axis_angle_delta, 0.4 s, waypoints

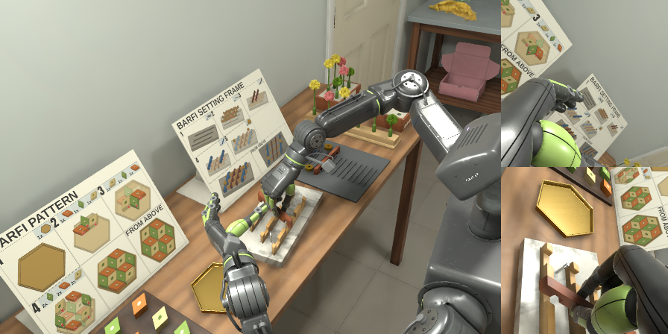R 498 -86 89, 4 -2 -100, 49 87 0, 0, tips 16 36 124, 16 56 126, 7 45 63, -10 43 56, -22 42 50. L 483 131 292, 8 -99 11, -99 -7 9, 96, tips 15 12 123, 21 -106 124, 4 -106 125, -13 -107 122, -28 -104 102. Base. Camera 68 756 932, 42 -69 -59, -88 -48 -7

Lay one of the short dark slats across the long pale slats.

right position: 0.2 -0.1 -0.4; rotation: -0.04 0.06 -1.00 0.5; thumb: 0.2 1.3 -0.4; index: 0.2 -1.3 -0.5; ring: 0.0 0.0 0.0; little: 0.1 -0.1 0.1
left position: 0.0 0.0 0.0; rotation: 0.22 -0.97 -0.07 0.1
base: 0.0 0.0 0.0
